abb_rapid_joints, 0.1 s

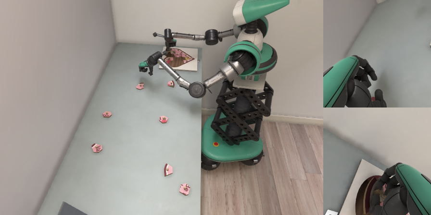R joints 68 1 -42 54 -1 -115 103, 628 -153 863, 0 -2 -100, 12 -99 2, 1, tips 18 34 106, 19 57 108, 7 44 66, -10 42 59, -22 41 54. L joints 53 33 -28 83 49 -73 -4, 641 223 886, 1 -1 -100, -91 40 -1, 10, tips 17 -29 106, 17 -65 108, 7 -43 74, -10 -40 66, -21 -39 59. Torso joints 226. Base. Camera 23 1481 1942, 27 -66 -70, -92 -38 0
T_ROB_R: MoveAbsJ [67.8,1.4,-42.2,53.5,-0.9,-114.8,103.3], vmax, fine, tool0;
T_ROB_R: g_MoveTo 1.2;
T_ROB_R: Set_thumb [17.8,34.3,106.4];
T_ROB_R: Set_index [19.0,57.2,108.1];
T_ROB_R: Set_middle [6.8,43.8,66.2];
T_ROB_R: Set_ring [-9.6,42.0,58.8];
T_ROB_R: Set_little [-21.6,40.9,53.7];
T_ROB_L: MoveAbsJ [53.1,33.1,-28.0,82.6,48.9,-73.5,-3.5], vmax, fine, tool0;
T_ROB_L: g_MoveTo 10.4;
T_ROB_L: Set_thumb [17.4,-29.0,106.0];
T_ROB_L: Set_index [17.4,-65.3,108.3];
T_ROB_L: Set_middle [6.6,-43.4,73.6];
T_ROB_L: Set_ring [-9.9,-40.2,65.8];
T_ROB_L: Set_little [-21.3,-39.1,59.3];
Set_torso [225.6];
Set_base [0.0,0.0,0.0];

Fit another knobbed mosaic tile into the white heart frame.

T_ROB_R: MoveAbsJ [67.9,1.1,-42.2,52.7,-0.9,-114.2,103.4], vmax, fine, tool0;
T_ROB_R: g_MoveTo 0.0;
T_ROB_R: Set_thumb [17.6,36.9,105.2];
T_ROB_R: Set_index [19.4,54.3,106.7];
T_ROB_R: Set_middle [6.7,43.8,66.7];
T_ROB_R: Set_ring [-9.7,41.2,59.4];
T_ROB_R: Set_little [-21.4,40.9,53.7];
T_ROB_L: g_MoveTo 10.7;
T_ROB_L: Set_thumb [17.4,-28.9,106.4];
T_ROB_L: Set_index [17.4,-65.3,108.2];
T_ROB_L: Set_middle [6.6,-43.5,73.5];
T_ROB_L: Set_ring [-10.0,-40.6,65.3];
T_ROB_L: Set_little [-21.4,-39.7,58.9];
Set_base [0.0,0.2,0.0];
